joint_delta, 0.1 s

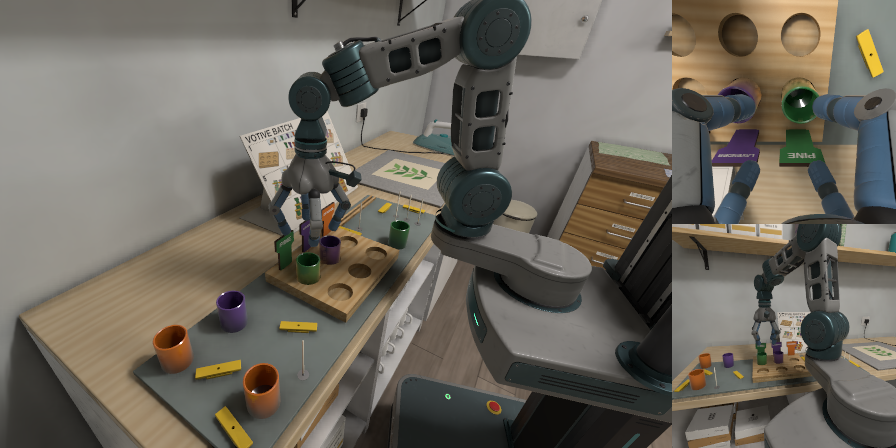R joints 16 -28 2 116 1 61 -14, 528 15 157, 0 -1 -100, 90 43 0, 80, tips 0 -49 157, 49 0 157, 0 50 158, -49 0 158. Torso joints 572. Camera 357 580 520, 17 -84 -52, -97 -23 5

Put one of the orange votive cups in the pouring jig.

R443511566423499511546501t500499500i500500500m500501500r500500500
